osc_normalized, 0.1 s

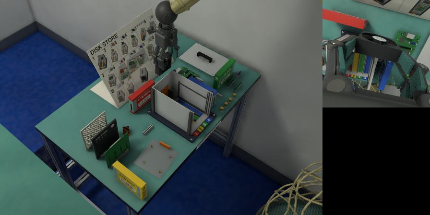R 788 -442 226, 0 -1 -100, -61 -79 1, 79. Base. Camera 699 627 1187, 6 -63 -77, -99 -10 0

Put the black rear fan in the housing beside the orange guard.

[-0.027, 0.086, 0.102, -0.002, 0.009, 0.016, -0.25, 0.000, 0.000, 0.000]
